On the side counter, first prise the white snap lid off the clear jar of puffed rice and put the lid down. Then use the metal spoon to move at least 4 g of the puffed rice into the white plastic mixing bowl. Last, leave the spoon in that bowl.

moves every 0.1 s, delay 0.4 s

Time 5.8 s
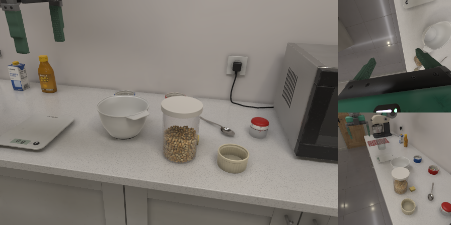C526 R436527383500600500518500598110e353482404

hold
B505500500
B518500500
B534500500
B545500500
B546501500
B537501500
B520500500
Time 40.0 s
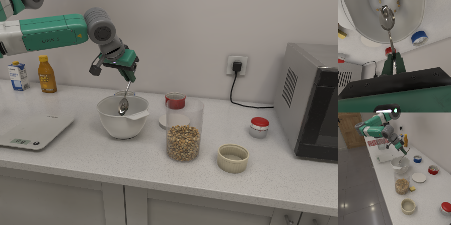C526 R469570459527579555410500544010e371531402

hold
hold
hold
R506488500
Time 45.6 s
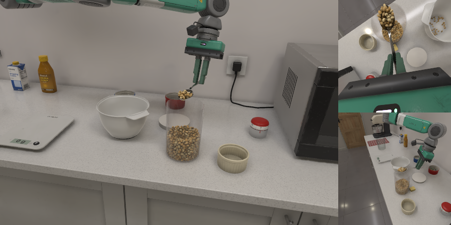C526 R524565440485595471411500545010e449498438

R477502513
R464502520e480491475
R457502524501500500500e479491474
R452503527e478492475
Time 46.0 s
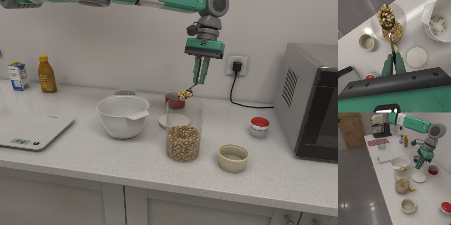C526 R524565440485595471410500545010e449498438

R450503527502500500500e479494477
R450505528504500499500e478499477
R450506528507500498500e475500476
R451509528511500496500
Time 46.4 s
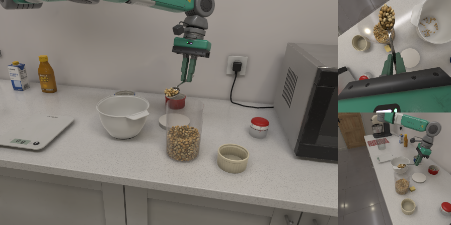C526 R513566447487595471410501544010e443496430

R451510526515500494500
R456510522518500493500
R463508517520500492500
R475505508520500492500e450522471
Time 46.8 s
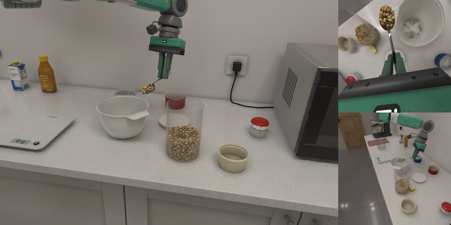C526 R496567457488596474410501544010e434494421

R484502498520500492500e448522476
R491500492520500491500e446525480
R494498490519501491500
R495498489519501491500
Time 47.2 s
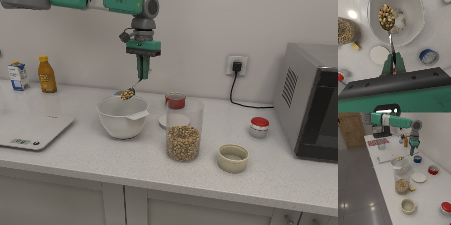C526 R479571466497600493410501544010e418501409

R495498488519500491500
R494497488519500491500
R495497488518500491500
R495497489517500491500
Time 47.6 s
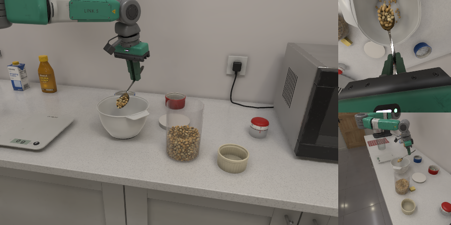C526 R472572466511597522410500544010e397510401

R496497489517500492500e465528507
R496497491514500494500e474522507
R497498494509500496500
R499499497504500498500
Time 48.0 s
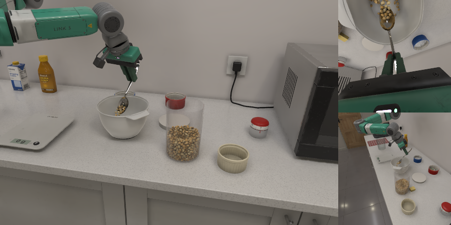C526 R470571461522587545410500544010e378523400

R500500499502500499500
hold
R500500500
hold
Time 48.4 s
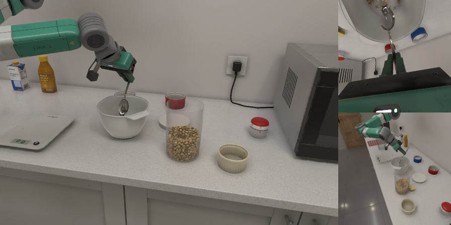C526 R469570458529575559410500544010e367532403

hold
hold
R505488499
R512476498499500501500
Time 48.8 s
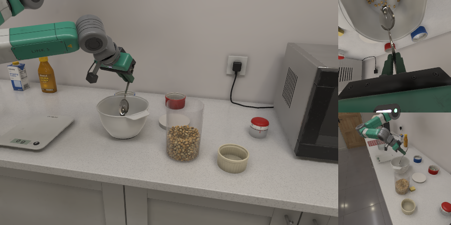C526 R469570457530573561410500544010e366534403

R520461496498500501500
R524454495e531470492
R529450493499500500500e534466493
R534453490499500501500e538468496
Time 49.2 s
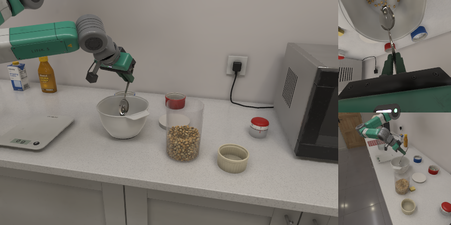C526 R469569457530573561410500544010e367533403

R542464486498500500500e542474500
R548476481498500500500e545479504
R553487477e548485508
R556493475499501500500e550489512
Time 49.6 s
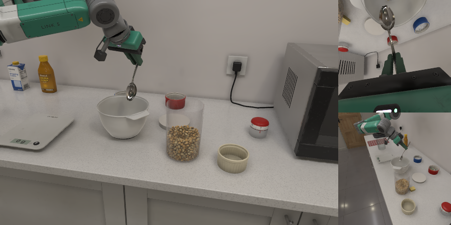C526 R478552455529575560410500544010e378522400

R556497474498501500500e549489515
R554500474e549488518
R546512474501501499500
R536527474505501497500
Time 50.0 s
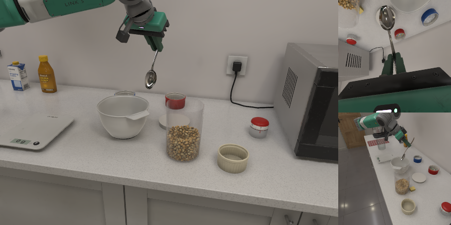C526 R493541449528576558410500544010e395513401

R518543478509501495500
R503553481511501494500e497541505
R494557484512501494500e490544504
R493555486510500495500e493539507
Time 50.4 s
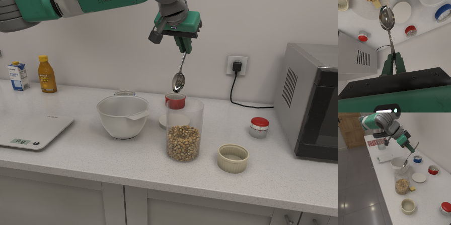C526 R514540439528577558410500544010e414510407

R494549489507500497500e498530508
R495543491e500521508
R496532492497500502500e501508504
R498523494492500504500
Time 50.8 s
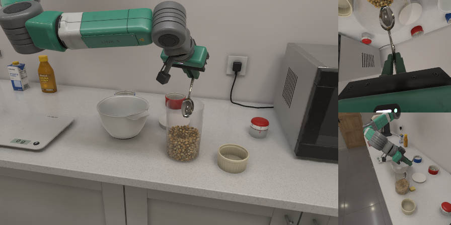C526 R519559430534565568410500544010e416524410

R499516495489500505500
R498513496489500505500
R498509497489500504500
R499504496490500504500
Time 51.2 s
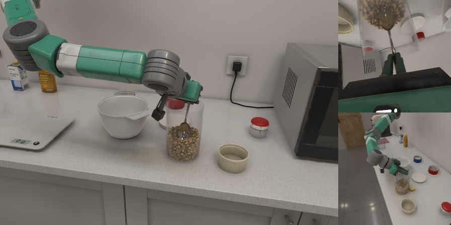C526 R517576427535561571410499544010e416533413

R499501497491500504500
R499499498491500505500
R500494501490500505500
R502489504489500505500
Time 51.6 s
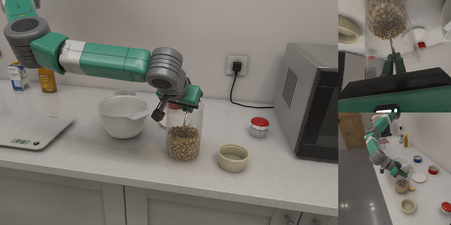C526 R517581425530572562410500544010e416531413

R503485507489500505500e507477498
R504484508489500505500e510476500
R504485508489500505500e512474501
R504488509488500506500e513477504
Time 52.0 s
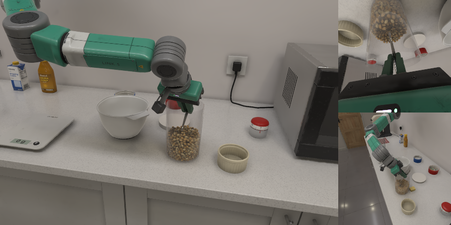C526 R516581424526581552410500544010e417527412

R505491510486500507500
R506494512485500507500
R506497511484500508500
R504499510483500508500
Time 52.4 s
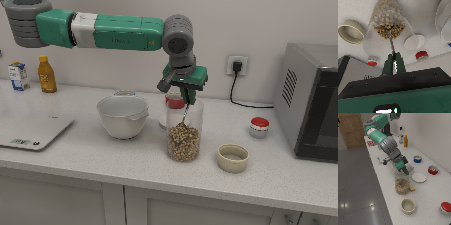C526 R518575427520590539410500544010e420518411

R505499511482500509500
R505499511482500509500
R506500511482500509500e528484527
R506499511481500508500e527485529
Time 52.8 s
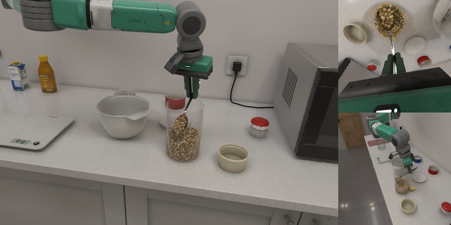C526 R520573431512596524410500544010e427510415

R506493512481499508500e528486532
R505486512483500508500e527487533
R505481510486500507500
R503484507490500505500
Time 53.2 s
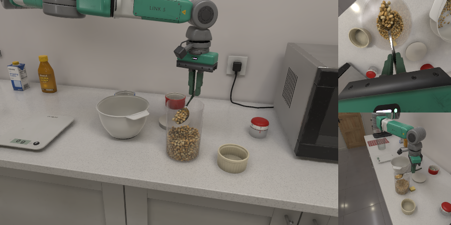C526 R522572435498600498410500545010e438504424

R501490503
R500495501498500501500
hold
hold
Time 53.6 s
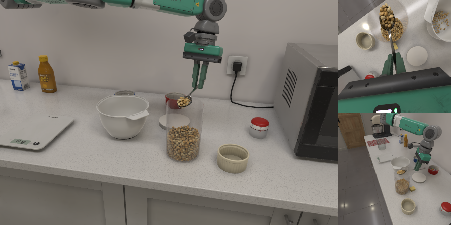C526 R524569439489597477410500544010e448499435

hold
hold
R489501506
R477502512
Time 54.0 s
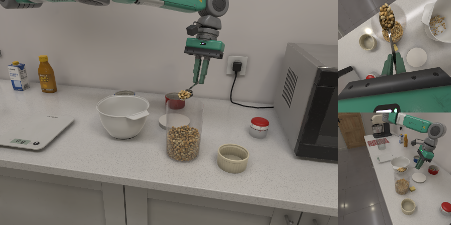C526 R524565440486595471410500544010e449497438

R464503520e480491475
R457503524501500500500e480491475
R452502527e479491476
R450503528502501500500e479492478
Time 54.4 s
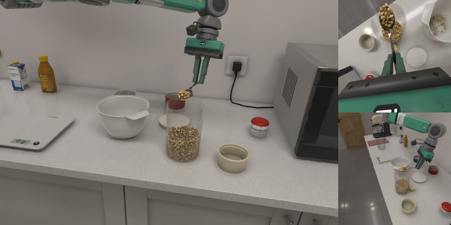C526 R523565441486595471410500544010e449497437

R451504528504501499500
R450506528507500498500
R450508527512500496500
R451510526515500494500e462510468
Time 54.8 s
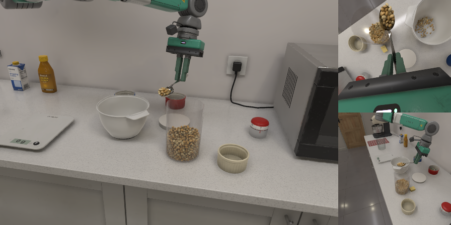C526 R508567450487595471410501544010e441494428

R456510522518500493500e456513467
R463508517519500493500
R475505507520500492500
R485501498520500491500
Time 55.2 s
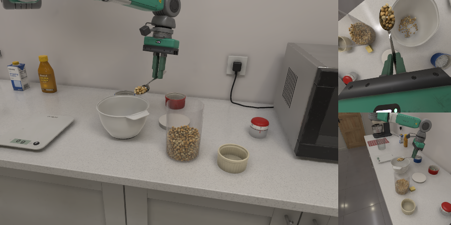C526 R489569461491597479410501544010e431494418

R491499492520500491500
R493499490519500492500
R495498489519500491500
R495498489519500491500e450529493
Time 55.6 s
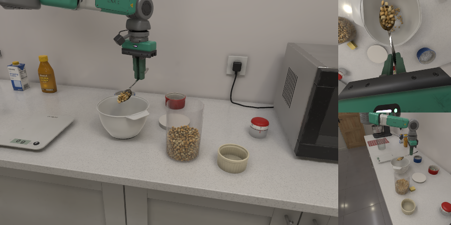C526 R475572468501600502410500544010e413500407

R495498488519500491500
R495497488518500491500
R495497488517501491500
R495496489516501492500
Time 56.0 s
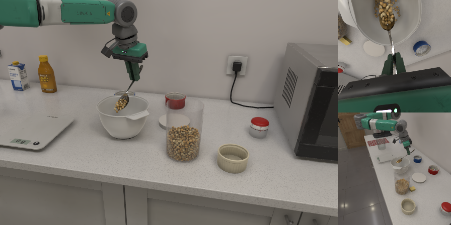C526 R472572464513595528410500544010e392512400

R496497491513500494500
R497498494510500496500
R499499497505500498500
hold
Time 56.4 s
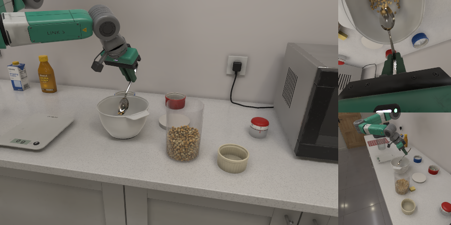C526 R470570460525583550410500544010e374524400

hold
hold
hold
hold
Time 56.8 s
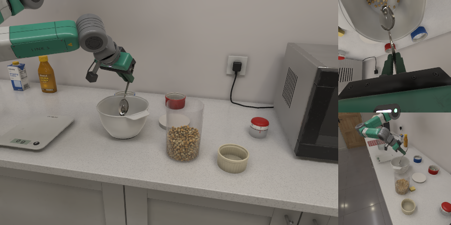C526 R468570457530573561411500545010e366532403

R505489499e506491497
R512476498e514483494
R520461496499500500500
R525453495498500501500
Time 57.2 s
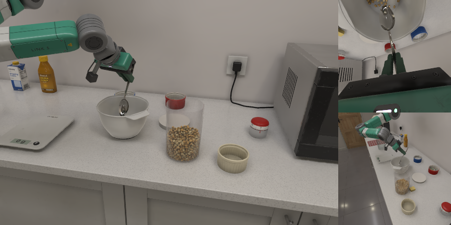C526 R469569457530573561410500545010e366532403

R529450493e534469494
R534453490499500501500e536467496
R542464485499500500500
R549476480498500500500
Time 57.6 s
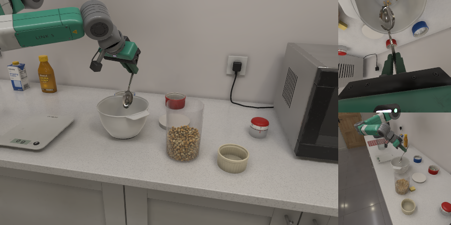C526 R472562456530574560410500544010e371527401

R554488477e547486508
R555494475498500500500e549488512
R556497474e549488515
R554500474e550492519
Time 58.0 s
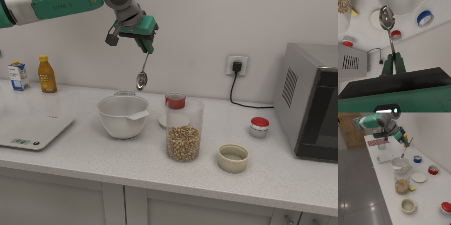C526 R485544452529576559410499544010e385515399

R546513474502501499500e540502518
R535526475505501497500e529516516
R517543477508501495500e511532509
R503551482511501494500e497541505
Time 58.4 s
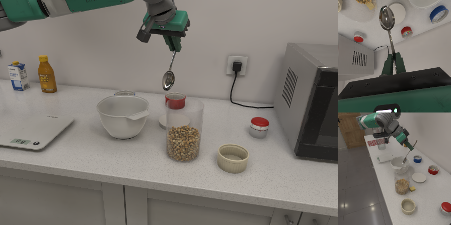C526 R509540441528577558410500543010e405510403

R495557484511501495500
R493555487510501495500
R495550489507500497500
R495544490503500499500
